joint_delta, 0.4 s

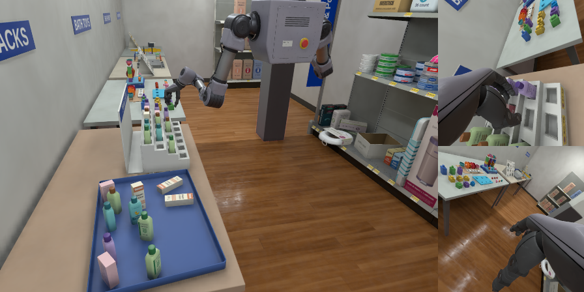R joints 24 37 132 -142 110 -155, 432 -249 468, 0 0 -100, 100 0 0, 96, tips 15 -12 123, 26 105 124, 5 106 125, -16 106 122, -40 102 103. L joints 1 16 99 -15 -75 34, 458 447 218, -10 18 -98, -83 -56 -2, 39, tips 15 -20 124, 23 -73 125, 5 -74 125, -11 -40 65, -27 -38 59. Torso joints 756. Base. Camera -1162 784 742, 83 -34 -44, -36 -93 3

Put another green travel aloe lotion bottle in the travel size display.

L470427541353335704500t500500500i500501500m500501500r500500501l500500501 B500500500
